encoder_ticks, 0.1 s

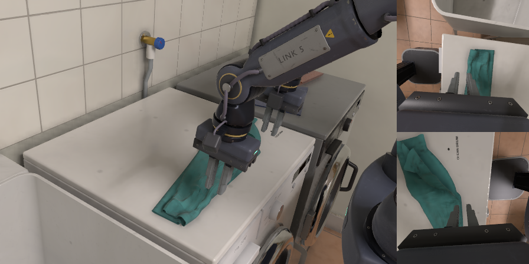R joints -60 41 -39 106 6 45 -69, 417 -28 84, 9 0 -100, -100 -1 -9, 17. L joints -10 17 -17 114 -21 44 96, 413 271 84, 9 0 -100, 100 -1 9, 17. Torso joints 499. Base. Camera 174 824 525, 41 -78 -48, -86 -51 10
1369,2509,1603,3253,2112,2565,1267,17,1934,2239,1850,3343,1814,2553,3143,17,499,0,0,2048

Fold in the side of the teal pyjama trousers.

1389,2512,1609,3237,2108,2577,1247,28,1947,2243,1857,3333,1820,2557,3103,34,499,0,0,2048
